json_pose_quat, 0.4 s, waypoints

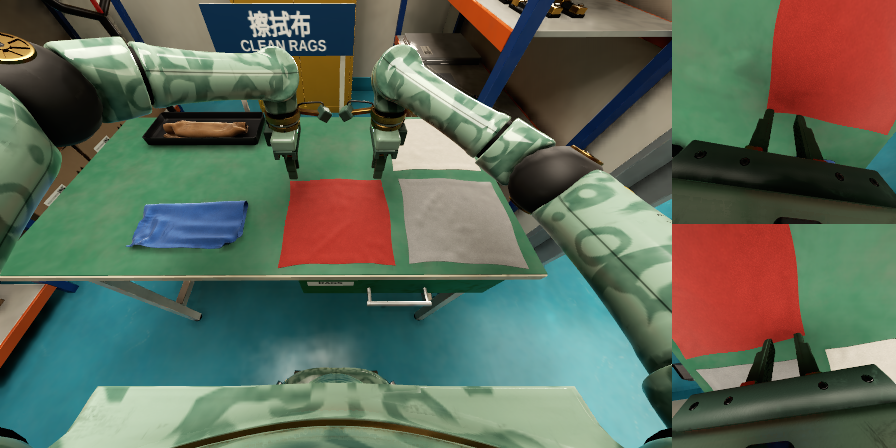R 608 -103 874, -2 1 -100, 100 0 -2, 28. L 608 106 871, -2 0 -100, -100 -1 2, 29. Base. Head 0 56. Camera 179 0 1263, 56 0 -83, 0 -100 0
{"right": {"position": [0.608, -0.103, 0.874], "rotation": [0.010, -0.706, -0.708, 0.007], "gripper": 0.028}, "left": {"position": [0.608, 0.106, 0.871], "rotation": [0.007, 0.711, -0.703, -0.007], "gripper": 0.029}, "base": [0.000, 0.000, 0.000], "head": [0.000, 0.979]}

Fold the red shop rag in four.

{"right": {"position": [0.633, -0.107, 0.829]}, "left": {"position": [0.628, 0.109, 0.827]}}
